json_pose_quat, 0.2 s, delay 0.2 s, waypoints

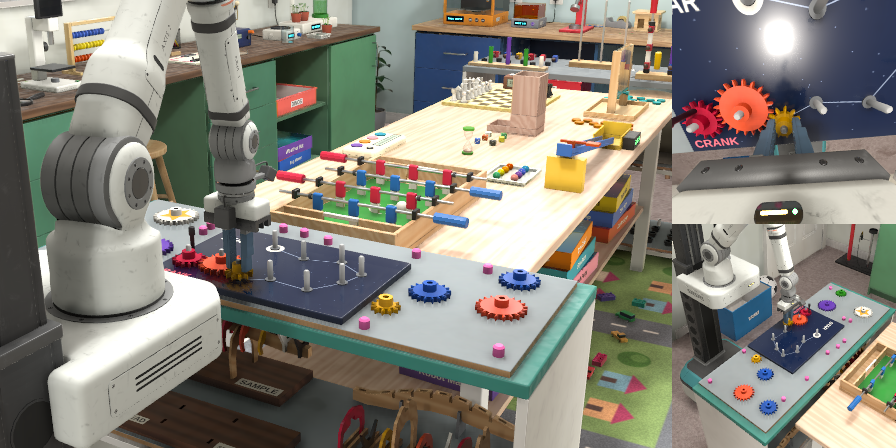R 452 74 57, 0 0 -100, -1 -100 0, 22. Base. Camera -703 -770 637, 82 46 -34, 49 -87 0
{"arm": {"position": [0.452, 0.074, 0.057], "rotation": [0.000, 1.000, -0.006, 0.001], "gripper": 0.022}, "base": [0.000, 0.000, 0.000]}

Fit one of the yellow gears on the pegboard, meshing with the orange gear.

{"arm": {"position": [0.451, 0.074, 0.053], "rotation": [0.001, 1.000, -0.001, 0.000], "gripper": 0.032}}
